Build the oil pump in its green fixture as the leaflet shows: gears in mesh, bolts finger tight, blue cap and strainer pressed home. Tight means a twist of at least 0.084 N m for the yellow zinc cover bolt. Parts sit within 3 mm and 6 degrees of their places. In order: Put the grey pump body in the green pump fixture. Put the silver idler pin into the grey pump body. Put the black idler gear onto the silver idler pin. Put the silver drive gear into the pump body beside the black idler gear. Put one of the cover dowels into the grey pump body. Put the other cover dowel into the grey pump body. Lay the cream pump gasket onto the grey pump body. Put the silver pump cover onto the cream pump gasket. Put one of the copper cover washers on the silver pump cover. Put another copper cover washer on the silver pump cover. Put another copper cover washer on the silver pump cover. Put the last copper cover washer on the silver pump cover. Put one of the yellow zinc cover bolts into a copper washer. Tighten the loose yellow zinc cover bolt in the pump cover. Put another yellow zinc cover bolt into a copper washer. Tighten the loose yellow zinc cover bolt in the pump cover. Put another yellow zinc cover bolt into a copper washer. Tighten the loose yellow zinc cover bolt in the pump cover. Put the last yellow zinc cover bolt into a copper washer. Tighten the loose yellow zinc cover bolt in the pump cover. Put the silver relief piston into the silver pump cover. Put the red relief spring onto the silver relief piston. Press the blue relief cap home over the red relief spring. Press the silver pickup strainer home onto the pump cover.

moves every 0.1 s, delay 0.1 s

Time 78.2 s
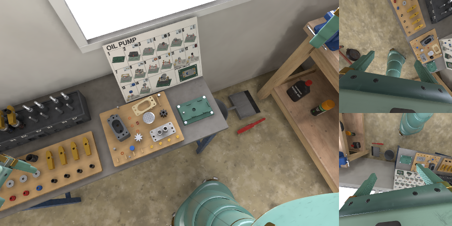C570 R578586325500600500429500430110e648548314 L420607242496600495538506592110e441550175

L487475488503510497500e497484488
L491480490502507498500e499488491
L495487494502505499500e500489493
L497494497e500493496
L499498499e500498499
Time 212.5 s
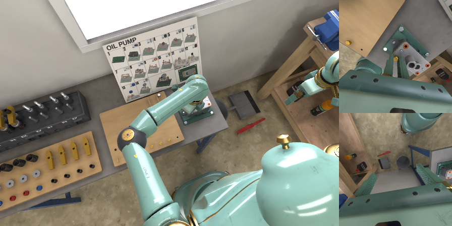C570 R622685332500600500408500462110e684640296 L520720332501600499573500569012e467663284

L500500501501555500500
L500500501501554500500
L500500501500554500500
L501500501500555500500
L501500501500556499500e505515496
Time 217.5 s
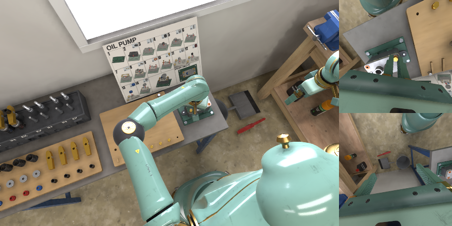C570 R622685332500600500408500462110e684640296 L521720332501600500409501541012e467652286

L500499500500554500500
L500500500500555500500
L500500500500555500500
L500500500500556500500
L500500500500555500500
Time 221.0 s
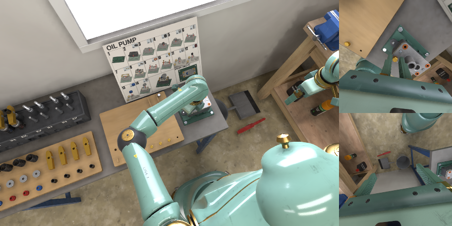C570 R622685332500600500408500462110e684640296 L520721333501600499558500581019e467663284

L500499500500445500500
L500500499500445500500
L500499499500445500500
L500499499500446500500
L500499500500445500500
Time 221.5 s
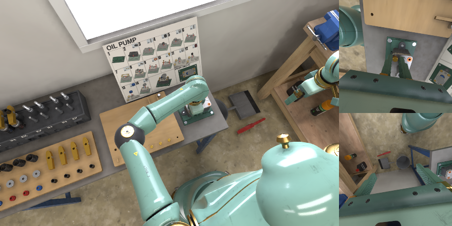C570 R622685332500600500408500462110e684640296 L520721333501600500460500592019e466656285

L500499500500446500500
L500499499500446499500
L500500499500445499500
L499499499500445500500
L500499499500445500500
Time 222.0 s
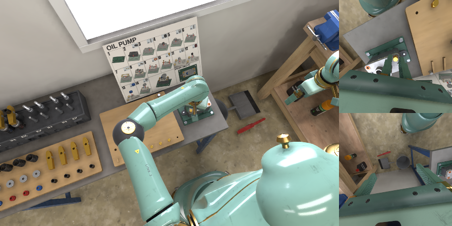C570 R622685332500600500408500462110e684640296 L520721333501600501400501503019e467648286

L501499499500446500500
L500499500500448500500
L500500500500459499500
L500500499500474499488
L500499499500491500500
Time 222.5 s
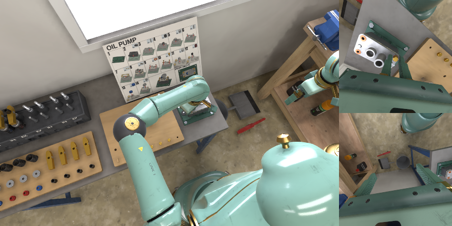C570 R622685332500600500408500462110e684640296 L521721333500600500431500427019e469642287

L500499500500505500500
L500499500500518500500
L500499500500527500500
L500499500500538500500
L500499500500547500500
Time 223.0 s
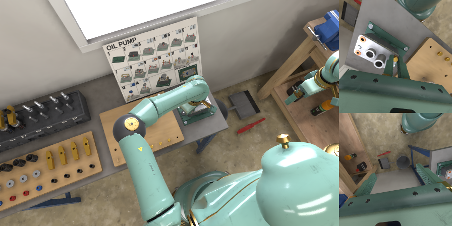C570 R622685332500600500408500462110e684640296 L520721332500600500422500438012e468643287

L500499500500551500500
L500499500500552500500
L500499500500552500500
L500499500500551500500
L500499500500551500500
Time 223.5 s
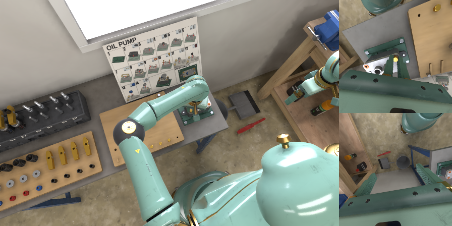C570 R622685332500600500408500462110e684640296 L520721332500600500403500526012e467650286

L500499500500552500500
L500499500500551499500
L500499500500551499500
L500499500500551500500
L500499501501550500500
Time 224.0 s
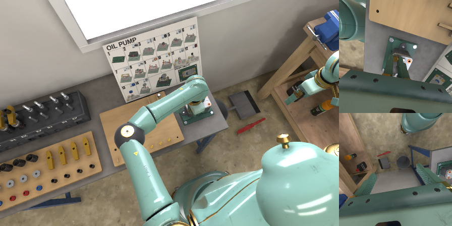C570 R622685332500600500408500462110e684640296 L520721332501600499466501594012e466657285

L500499501501551500500
L500499501501552500500
L500499501500551500500
L500499501500551500500
L500499501501551500500
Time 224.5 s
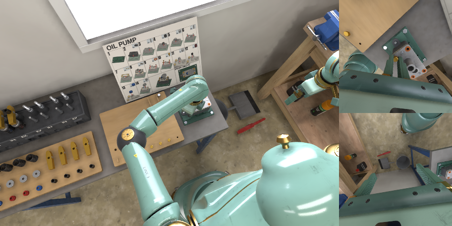C570 R622685332500600500408500462110e684640296 L520721332501600499558501581012e467662284

L500499501501551500500
L500499500501551499500
L501499500500551499500
L501499500500552500500
L501499500501550500500
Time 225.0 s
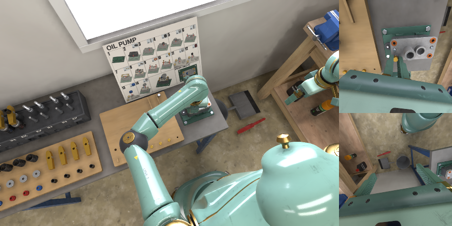C570 R622685332500600500408500462110e684640296 L520721332500600499600500499012e468668283

L501499500501545500500
L501499500500537500500
L501499500500530500500e503509498
L501499500500525499500
L501499500500515499500
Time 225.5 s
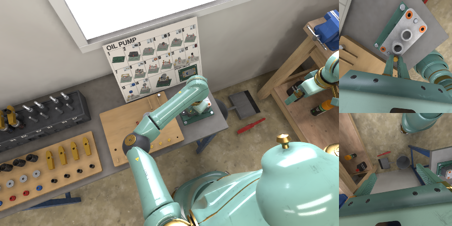C570 R622685332500600500408500462110e684640296 L520721332499600499572500430012e470672282

hold
hold
L500499500500500500515
L500499500500500500507
L501500499
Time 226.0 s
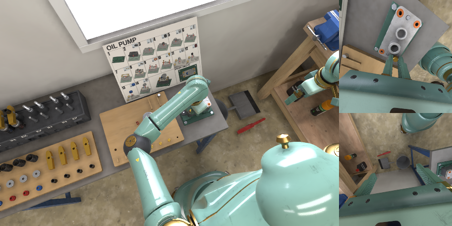C570 R622685332500600500408500462110e684640296 L520721332500600499562499422028e470673281

hold
hold
hold
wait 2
L500492500
L499486499500497500500
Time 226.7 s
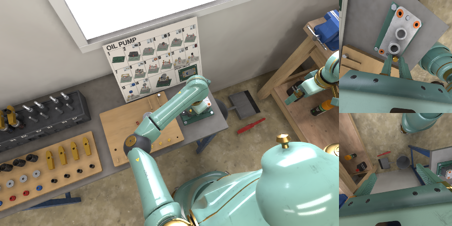C570 R622685332500600500408500462110e684640296 L520721332500600499562499421019e470673281

L495484493500484500500
L490487486500470500500
L486491483500461500500
L484496481500457500505
L484498481499455500500
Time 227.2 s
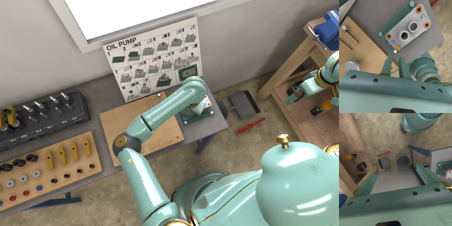C570 R622685332500600500408500462110e684640296 L515714325500600500594500466024e460665279

L484500481499455500497
L484502481499455500500
L485503481500456500500
L485504481500455500500
L484505481499456500500e483495485
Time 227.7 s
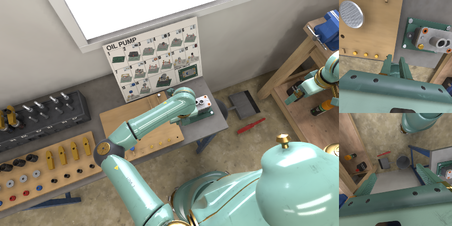C570 R622685332500600500408500462110e684640296 L507715315501600500588499547021e449659272

L484507481499456500500
L485509481499456500500
L485512481500456501500
L485515481500457501500
L487519484500463500500
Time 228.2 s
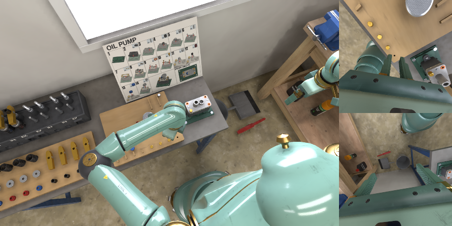C570 R622685332500600500408500462110e684640296 L499720306500600500533500594021e442658265

L489521487500471500500
L494518492499481500500
L498513496499492500500
L500507499500498500500
hold
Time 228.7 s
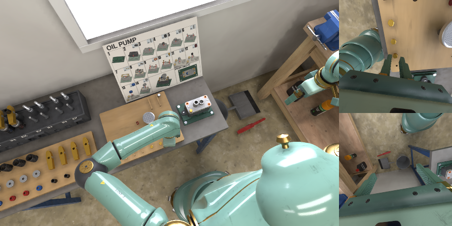C570 R622685332500600500408500462110e684640296 L496730301500600499495501600021e439661259

hold
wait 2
L500505499
L500510499500501500500
L500511499
L500508499
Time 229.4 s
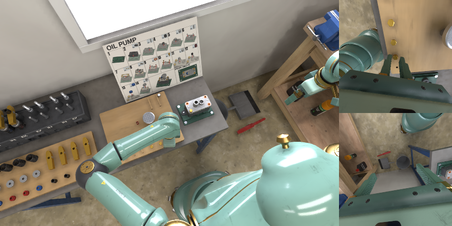C570 R622685332500600500408500462110e684640296 L496732301500600500496500600021e439663259

L500504500
hold
hold
L500499499500500500486
hold
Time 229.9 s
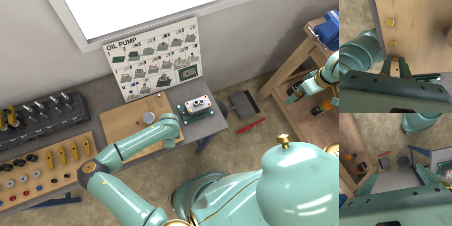C570 R622685332500600500408500462110e684640296 L496734301500600500496500600021e439665259

hold
L500500500
L500500500500500500495
hold
hold
L500492500
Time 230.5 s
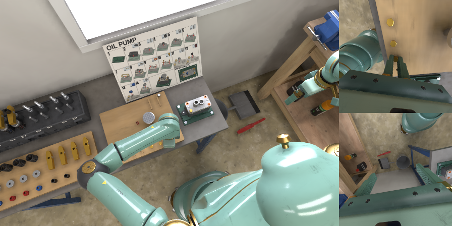C570 R622685332500600500408500462110e684640296 L496734301500600499496501600012e439665259

L500482500
L501468501500498500500
L504458504500494500500
L513456514500481500500
L522460524499467500500
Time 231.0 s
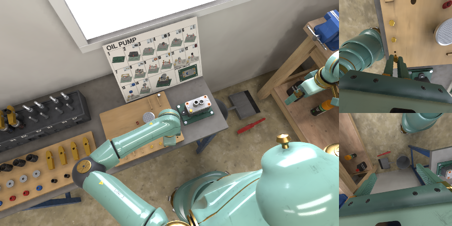C570 R622685332500600500408500462110e684640296 L496722302500600500492500600012e438657260

L527470530499459500500
L529478533500456500500
L530484533501454500500
L530488533501454500500
L530492533501454500500
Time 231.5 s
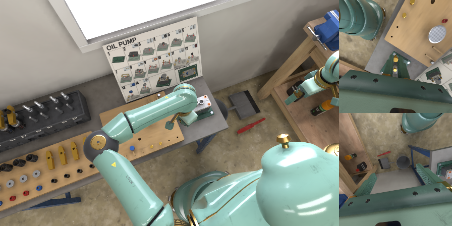C570 R622685332500600500408500462110e684640296 L510707318500600499427501568012e452641277

L531495534501454499500
L530499533501454499500
L530502533501454500500
L530506533501455500500
L529510532502456500500
